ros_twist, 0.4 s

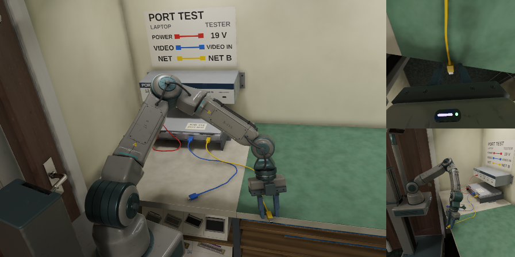R 384 -320 15, -30 -20 -93, 54 -84 1, 36. Camera -371 -529 781, 74 45 -49, 47 -88 -9

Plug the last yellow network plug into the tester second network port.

twist: {linear: {x: -0.001, y: 0.000, z: -0.001}, angular: {x: -0.01, y: 0.00, z: 0.00}}
gripper: {position: 0.000}
